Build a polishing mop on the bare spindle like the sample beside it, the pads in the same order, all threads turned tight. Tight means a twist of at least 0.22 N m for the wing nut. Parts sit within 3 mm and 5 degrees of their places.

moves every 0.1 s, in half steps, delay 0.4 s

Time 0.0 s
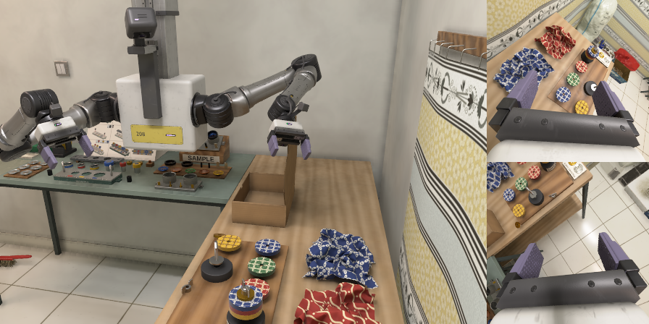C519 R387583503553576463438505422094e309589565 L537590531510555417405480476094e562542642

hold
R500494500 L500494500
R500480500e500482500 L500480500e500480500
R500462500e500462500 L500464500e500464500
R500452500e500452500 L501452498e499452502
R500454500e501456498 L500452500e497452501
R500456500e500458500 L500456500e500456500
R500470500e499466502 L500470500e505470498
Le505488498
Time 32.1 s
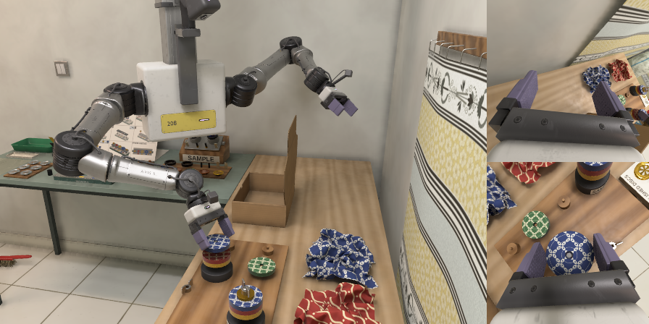C519 R484641492546575453429500430079e384581511 L597577609554555437435480427094e556529715

hold
hold
hold
hold
hold
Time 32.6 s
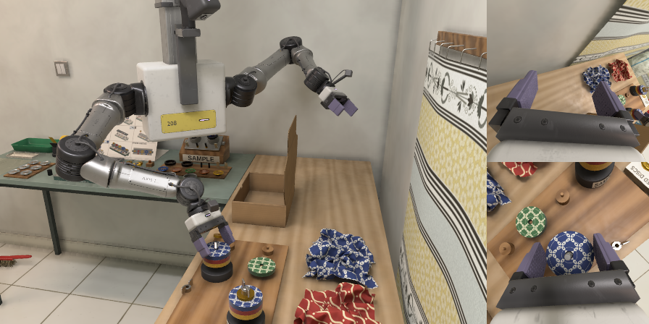C519 R484646492546575453429500430082e385584512 L597577609554555437435480427094e556529715

R500478500
R500458504
R501454516500504500500
R500466536499508502500
R502484563497514505500
R503504584498522508463e542512501
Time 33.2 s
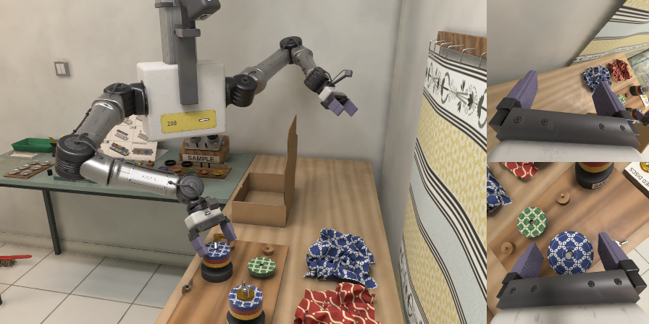C519 R484643492547575453429500430094e385584511 L597577609554555437435480427094e556529715

R502516595497528512500
R501516598496532513500
R501516603497536514500
R500516605497536514500
R500518605498532513500
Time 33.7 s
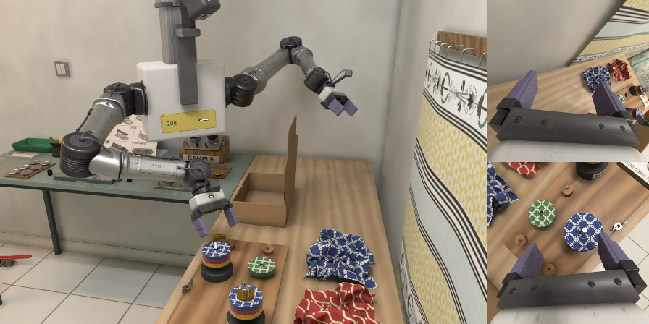C519 R484639507537576446421496439094e389582511 L597577609554555437435480427094e556529715

R501518603498528513500e591536533
R502522588500522509500e586510529
R501528565499514506500e573490520
R498534535e548480510
R497534514e529482505
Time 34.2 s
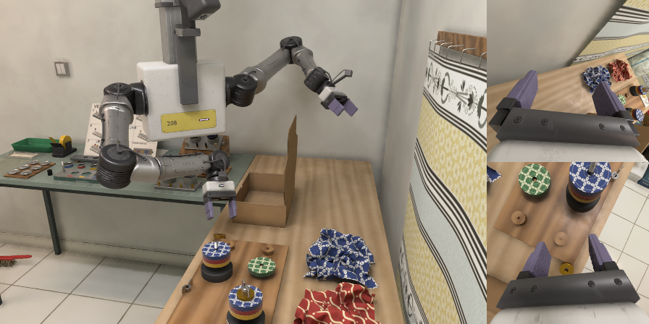C519 R484643534510577437407484466061e411592516 L597577609555555437435480427094e556529715

R499522502e513490502
hold
hold
hold
R496510498504504497500
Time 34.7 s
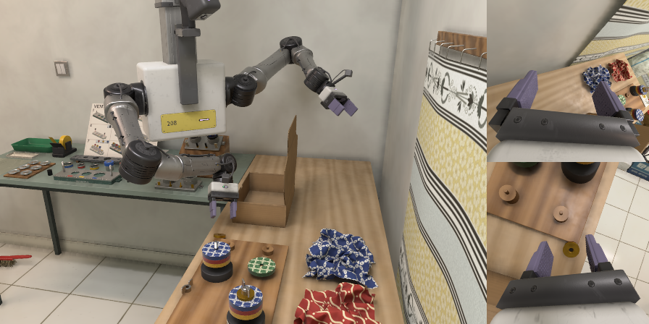C519 R484650546502577436405480474057e427591521 L597577609555555437435480427094e556529715

R493520496507510495500
R489530495510516489500
R487536494509518487500
R488544497508516488500
R494546499507512490500
R496542500
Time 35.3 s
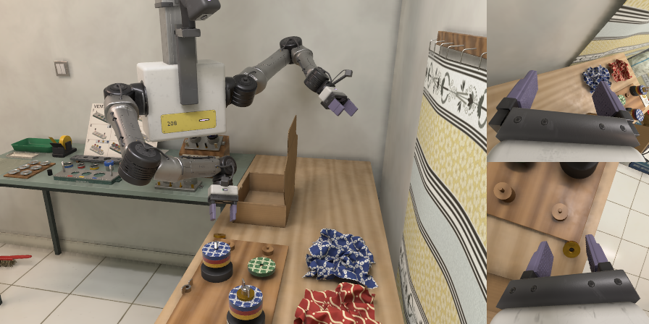C519 R483653546501579438404483477057e426593521 L597577609554555437435480427094e556529715

R498532499
R500518500
hold
hold
R500498500500500500475
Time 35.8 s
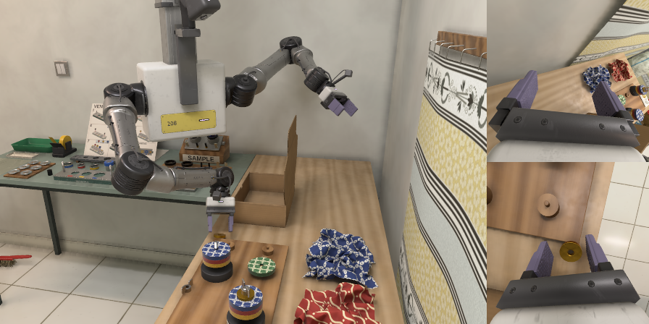C519 R481664545501582443401493488057e420600522 L597577609554555437435480427094e556529715

hold
hold
hold
hold
hold
hold
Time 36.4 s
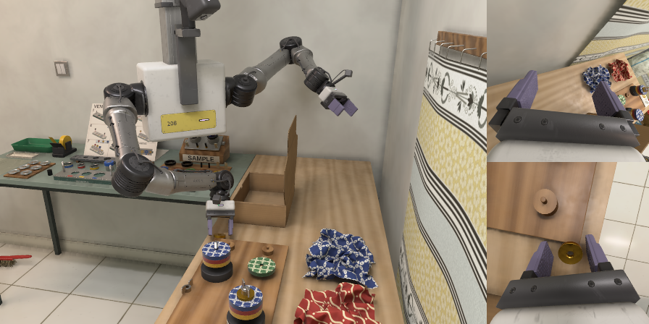C519 R481666545501582443401493488057e420602522 L597577609554555437435480427094e556529715

hold
R499478497
R501456489500498500500
R501440467504494500500
R501436443509490500500
R502434423513486500500
R505438413518482500500
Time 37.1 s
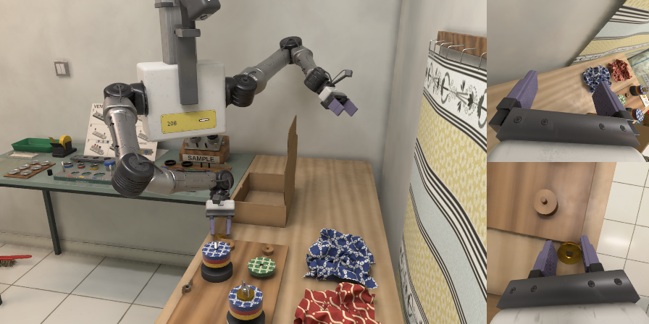C519 R481664545501582443401493488041e420601522 L597577609554555437435480427094e556529715

R506442411520480501500
R504444411520480501500
R504448406520478501500
R503454403519480503500
R503464403517482502500
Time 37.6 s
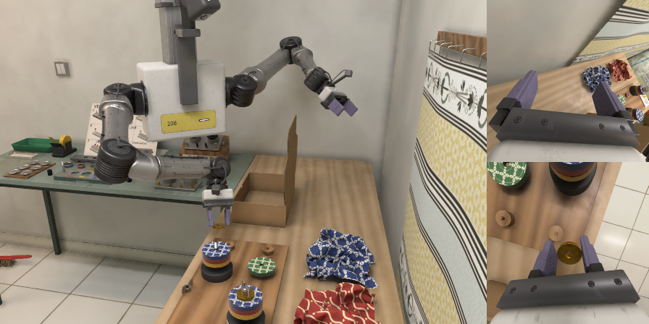C519 R482648530507587452403495477041e410586514 L597577609554555436435480427094e556529715

R505472409514484503500
R502486423510488503500
R502496441506492501500
R501514467
R500524487
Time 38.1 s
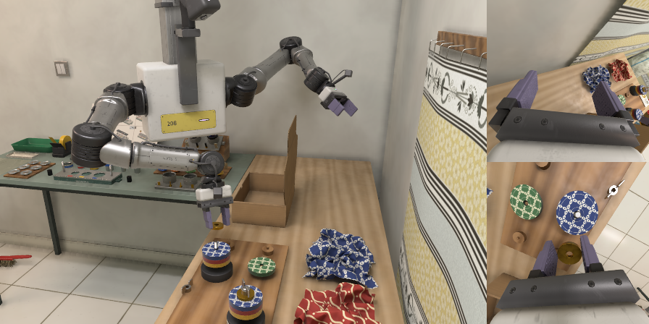C519 R483636505512594470409499459041e398574510 L597577609554555436435480427094e555529715

R499518497
R500506500
hold
hold
hold
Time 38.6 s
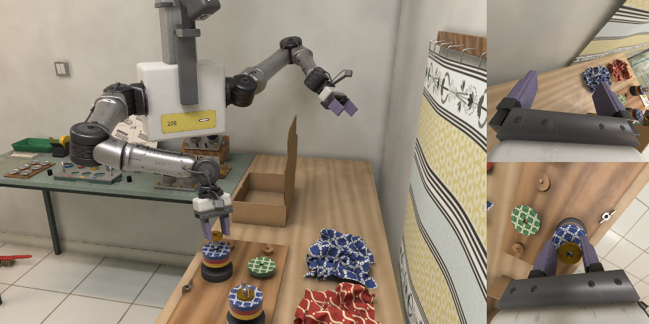C519 R483636491513596476411500454041e397574510 L597577609554555437435480427094e556529715

R502502501
R503506499
R501508498
R501510498
R500510500
R500512500
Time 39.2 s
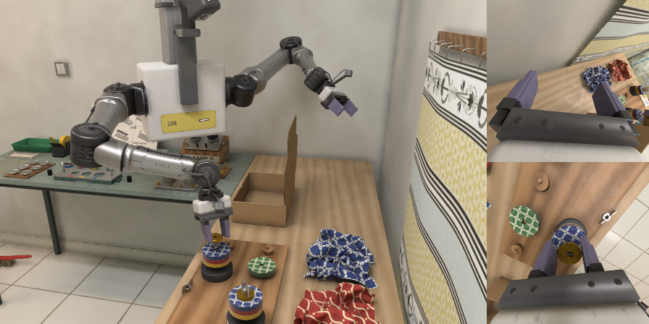C519 R483637491513596476411500454041e398575510 L597577609554555437435480427094e556529715

R500510500
hold
hold
R498500499
hold
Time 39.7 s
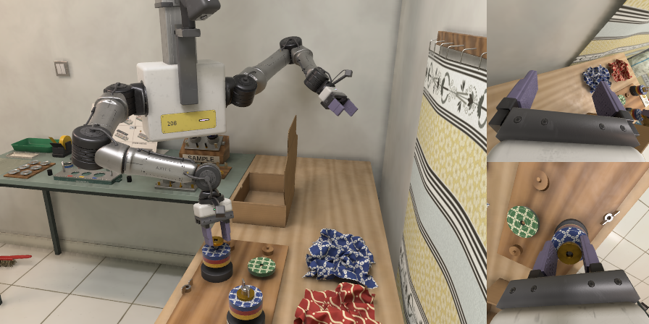C519 R483640491513596476411500454041e398576510 L597577609554555437435480427094e556529715

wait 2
R500508500
R500516500
R500520500e506504501
R502516501500500500516
R501508498
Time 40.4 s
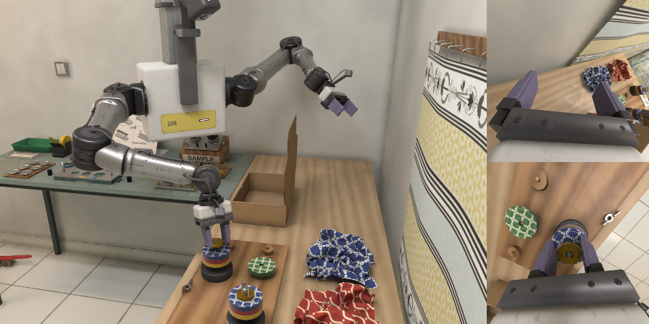C519 R483641491513596476411500454041e398577510 L597577609554555437435480427094e556529715

R500504500
hold
hold
hold
hold
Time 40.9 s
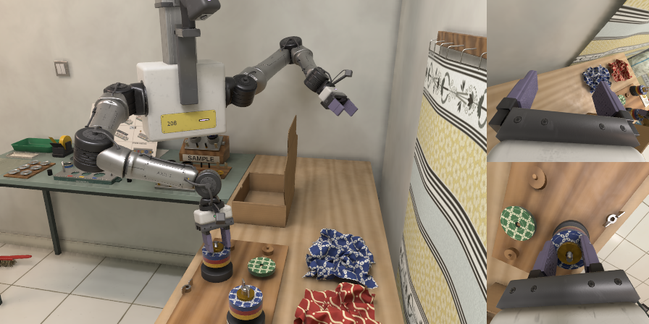C519 R483645491513596476411500453041e399578510 L597577609554555437435480427094e556529715

hold
R500476500
R498454499
R496448494496494498500
R492460489491486496500
R482476482487480494500
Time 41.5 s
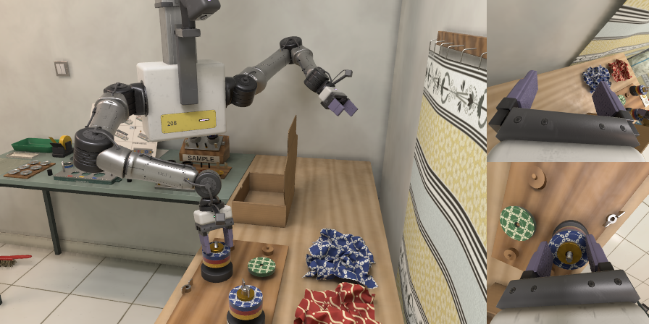C519 R483645491513596476411500454057e399578510 L597577609554555437435480427094e556529715

R471492472485476490506
R464498464484472488500
R459500462483470485500
R459502462483468485500
R459508462484468483500
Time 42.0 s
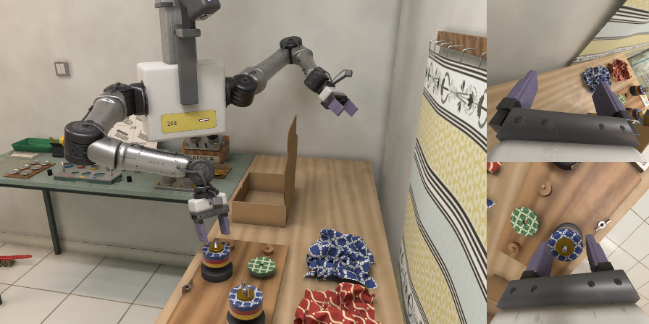C519 R481635488519594471417500444057e394573509 L597577609554555436435480427094e556529715

R462518464485468481500
R468530471485470481500
R477542478486472482500
R485550486490476484500
R491548491495486491500
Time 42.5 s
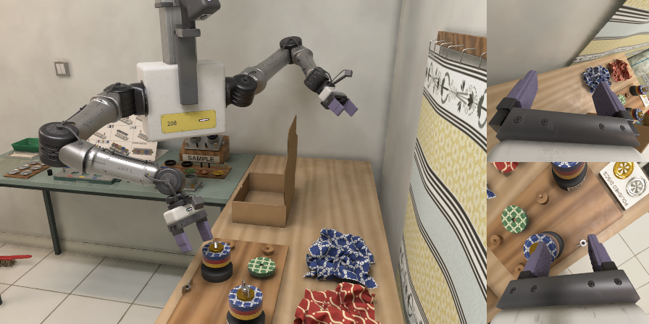C519 R470636478541584466436500423063e376574511 L597577609554555436435480427094e556529715

R497540496
R502526501
hold
hold
hold
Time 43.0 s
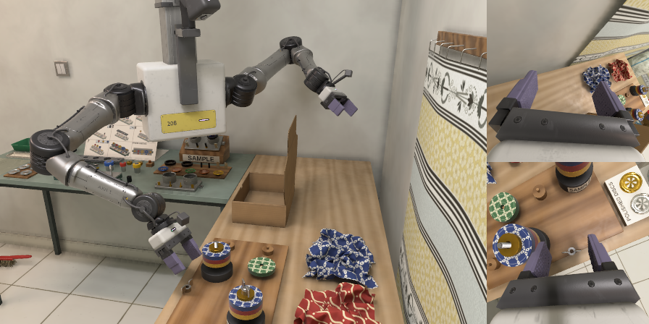C519 R465646474557576468452500412063e367581514 L597577609554555437435480427094e556529715

hold
R498518499
R498540499
R499556502499502497500
R501556503499502497500
R499550502
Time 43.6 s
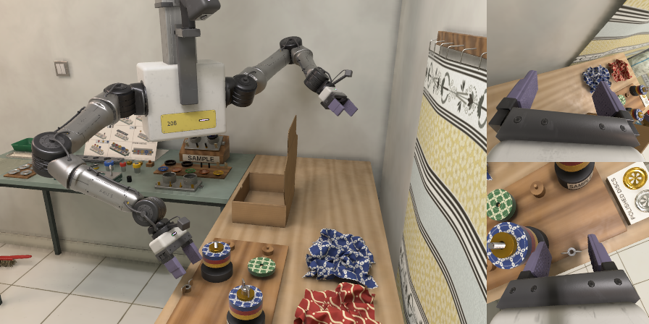C519 R466649474557576469452500412063e368582514 L597577609554555437435480427094e556529715

R500536500
R499520497
hold
R500500500
R502498501500500500477
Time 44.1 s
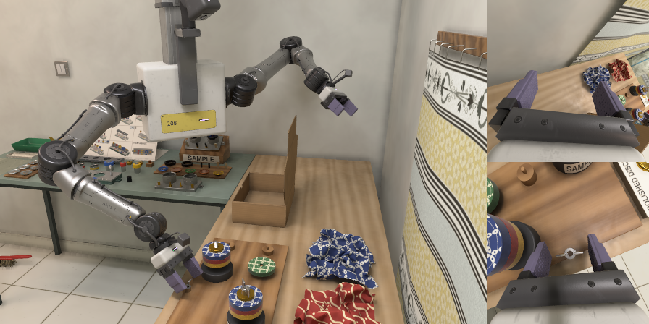C519 R465662474558575468451500413063e370590515 L597577609554555437435480427094e556529715

hold
R500500500
hold
hold
hold
hold
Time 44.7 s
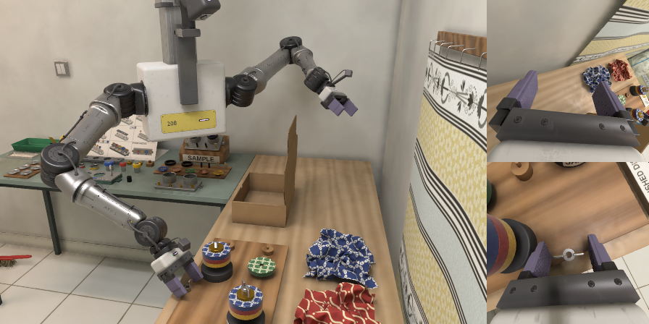C519 R465664474558575468451500413063e371591516 L597577609554555437435480427094e556529715

hold
hold
R500500500500500500490
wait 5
R500478500
R501452503500502500500
R508424506500508500500
R514412512500516500500
R523400520500520500500
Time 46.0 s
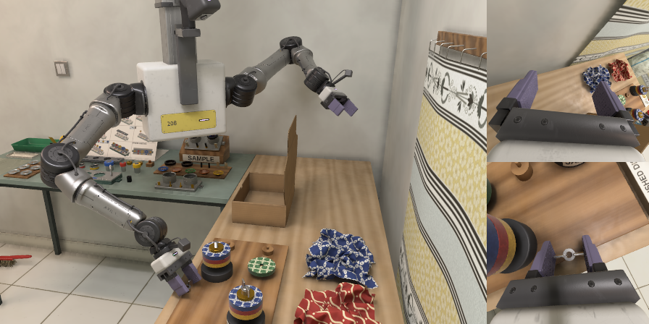C519 R465664474558575468451500413047e371591516 L597577609554555437435480427094e556529715

R529402528500520500500
R533418532500518500500
R538442536500514500500
R546470543500514500500
R552490548500514500500
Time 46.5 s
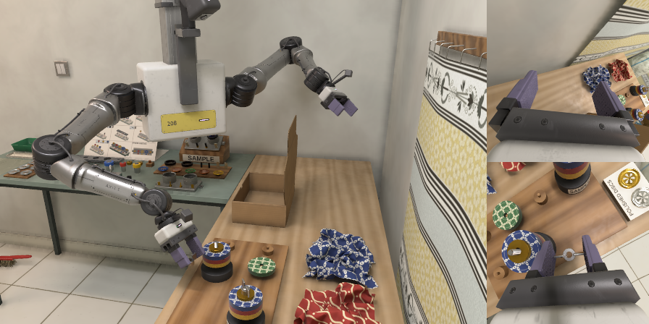C519 R469642478554575461441500419047e368585514 L597577609554555437435480427094e556529715

R547502545500512500500
R536506536500508500500
R520516519
R507524508500502500500
R501518503
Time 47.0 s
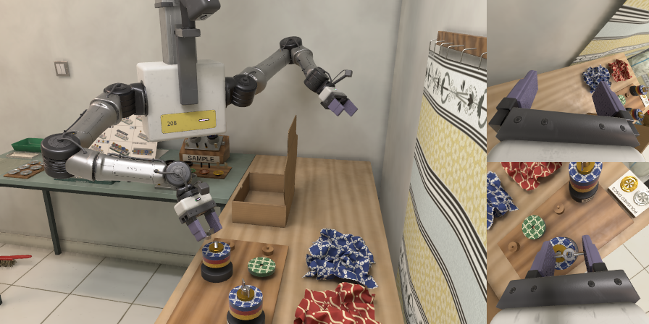C519 R480632488548575454431500428047e376583512 L597577609555555437435480427094e556529715

hold
R501500498
hold
hold
R500504500
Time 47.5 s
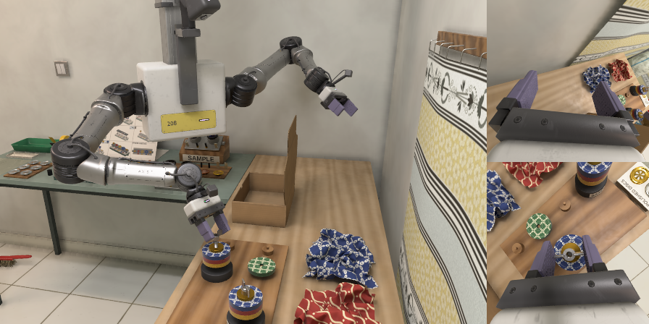C519 R484635492546575453429500430047e382587512 L597577609554555437435480427094e556529715

R500508500
R500510500
R498510499
R498512499
R500512500
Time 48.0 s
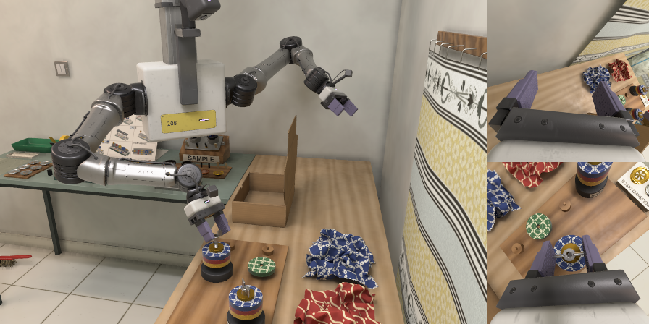C519 R484636492546575453429500430047e382587512 L597577609554555437435480427094e556529715

R500514500
R501516498
R501516498
hold
hold
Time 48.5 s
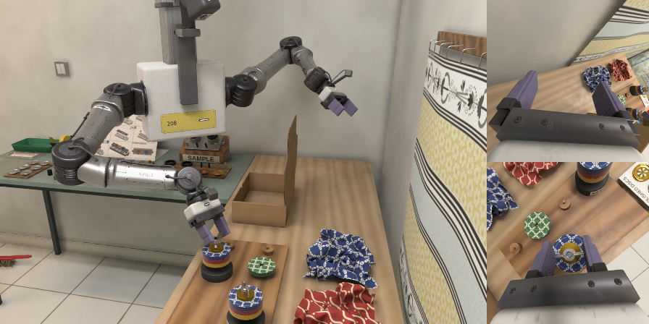C519 R484638492546575453429500430047e382588513 L597577609554555437435480427094e556529715

R501498498
hold
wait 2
R501500498500500500510
hold
hold
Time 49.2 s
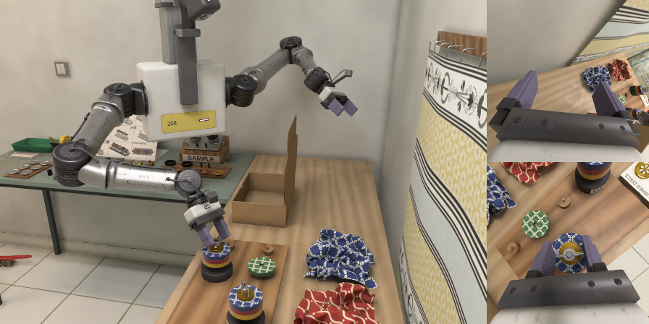C519 R484640492546575453429500430047e382589513 L597577609554555437435480427094e556529715

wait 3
R499500502503500504500
R497500501520500519500
R495502502536500536500
R495502502545500544500
R494504508548500548500
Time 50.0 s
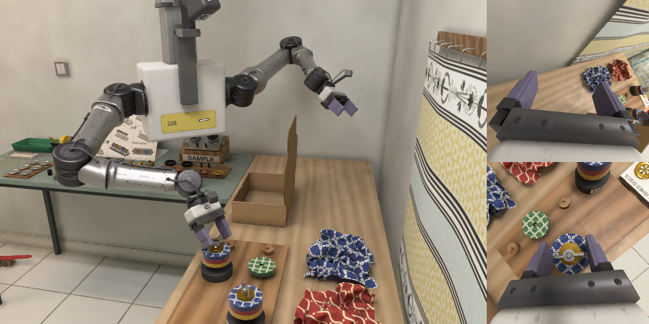C519 R484640492546575453429500430057e382589513 L597577609554555437435480427094e556529715

R492508512548500548500
R495508511546500543484
R496506507530500526500
R498502504511500510500
hold
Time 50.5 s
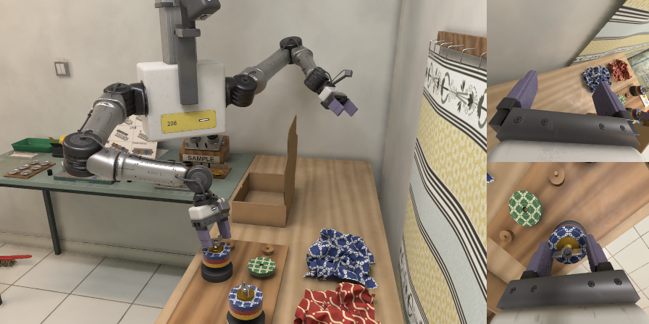C519 R483641492525594475429500430057e393581510 L597577609555555437435480427094e556529715

hold
hold
hold
R501500498500500500492
hold
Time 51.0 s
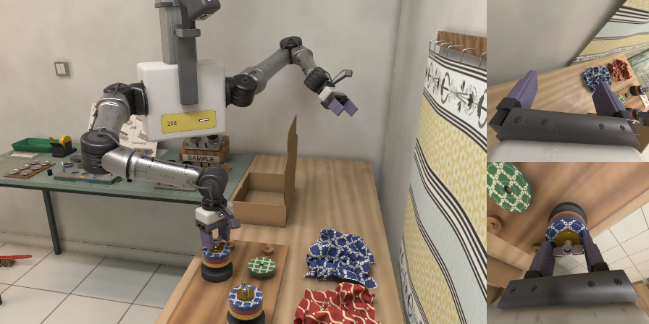C519 R482642494500600500429500430048e403580511 L597577609554555437435480427094e556529715

hold
R499500497498546499500
R499500497498592499500
R501500498497614501500
R501500498499614502500
R501500498500614500500e499506502
R501500498499612502500
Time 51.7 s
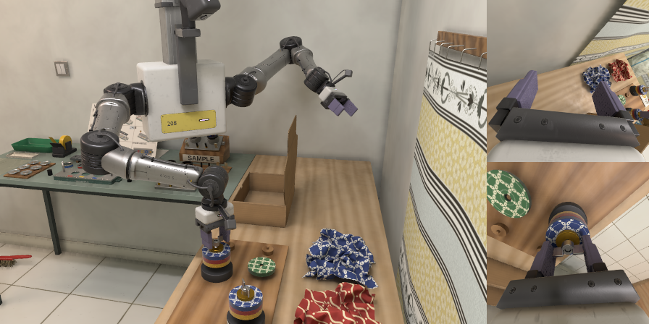C519 R482642494500600500415500447047e403580511 L597577609554555437435480427094e556529715

R501500498499612502500
R501502498500614500500
R501502498500614500500e502508501
R501502498500614500500
R501502498500614500500
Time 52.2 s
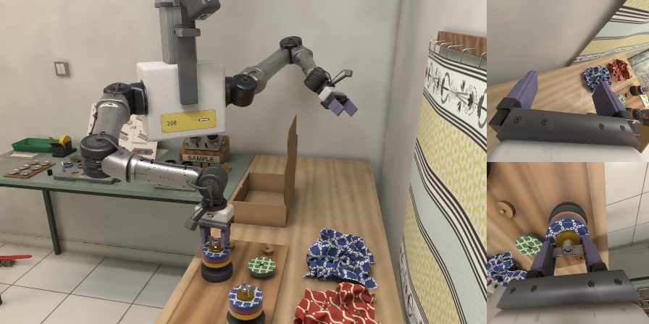C519 R481642494500600500411500545047e403583512 L597577609554555437435480427094e556529715

R501502498500614500500
R501502498500612500500e501510503
R502502496500614500500
R502502496500614500500
R502502496500614500500
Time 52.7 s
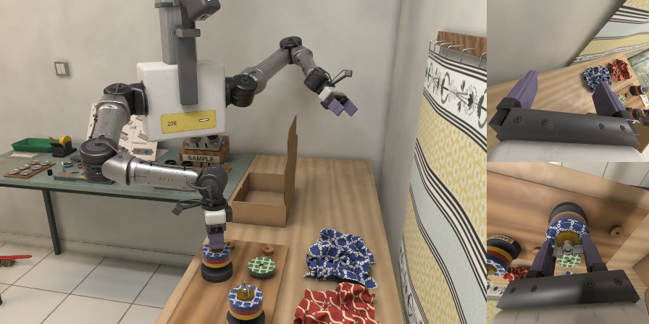C519 R481642494500600500483500599047e402586512 L597577609554555437435480427094e556529715

R502502496500614500500e500514504
R502502496500614500500
R502502496500614500500
R502502496498614499500
R500502496498614499500e499516506
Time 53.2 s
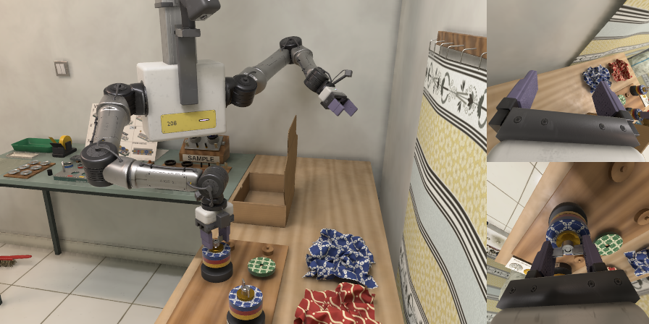C519 R481642495500600500582500557047e402590513 L597577609554555437435480427094e555529715

R500502496500614500500
R500502496500614500500
R499502497498614499500e501518507
R499502497498614499500
R499502497500606500510
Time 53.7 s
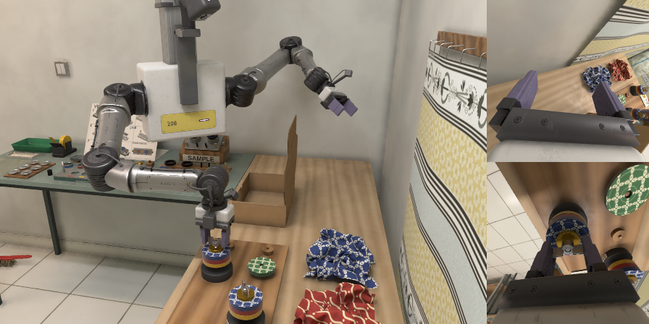C519 R482642495500600500595500469047e402594515 L597577609554555437435481427094e555529715

R499502497498568499500
R499502497498526499500
hold
hold
hold
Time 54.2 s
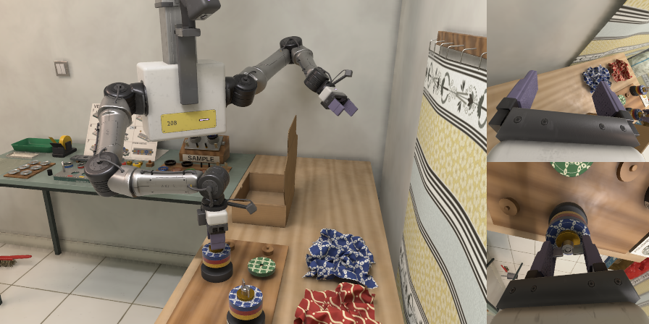C519 R482642494500600500517500401047e403599517 L597577609554555437435480427094e556529715

hold
hold
hold
R500500500500456500500
R500500500500414500500e498480490
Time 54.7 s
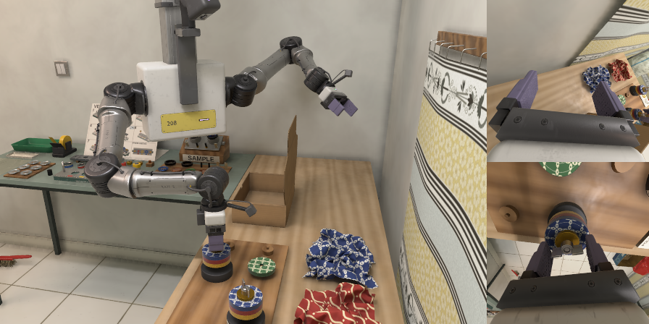C519 R481643494500600500512500401057e403600517 L597577609554555436435480427094e556529715

R500498500500394500500
R500498500500392500500
R500500500502392501500
R500502500502392501500e500476491
R500500500500392500500
R500498500500392500500
